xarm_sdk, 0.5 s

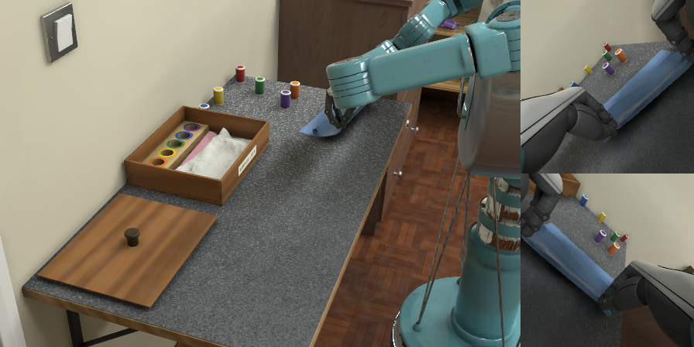R 413 -173 43, -1 0 -100, 99 -16 -1, 0, tips 10 42 125, 18 45 123, 3 50 126. L 442 5 43, 0 1 -100, -99 15 0, 0, tips 13 -40 125, 21 -48 125, 4 -49 125. Base. Camera 88 1522 845, 30 -79 -53, -93 -36 1
right.set_servo_cartesian([412.8, -173.5, 42.8, -179.7, 0.2, 80.7])
right.set_gripper_position(0)
right.move_thumb(9.5, 42.0, 125.0)
right.move_index(18.0, 45.0, 123.4)
right.move_middle(3.5, 50.3, 125.9)
left.set_servo_cartesian([442.4, 4.7, 42.9, -180.0, 0.6, -98.9])
left.set_gripper_position(0)
left.move_thumb(12.7, -40.0, 125.0)
left.move_index(20.8, -48.5, 124.8)
left.move_middle(3.7, -48.6, 125.4)
base.move(0.0, 0.0, 0.0)

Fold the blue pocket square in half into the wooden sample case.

right.set_servo_cartesian([422.2, -174.5, 57.5, -179.7, 0.2, 81.2])
right.set_gripper_position(2)
right.move_thumb(16.9, 64.0, 117.2)
right.move_index(19.9, 35.8, 119.5)
right.move_middle(4.5, 44.2, 122.0)
left.set_servo_cartesian([450.4, 3.6, 58.4, -180.0, 0.1, -98.4])
left.set_gripper_position(2)
left.move_thumb(16.8, -61.3, 115.8)
left.move_index(19.5, -35.6, 118.7)
left.move_middle(4.8, -42.4, 121.5)
base.move(0.1, 0.1, 0.0)
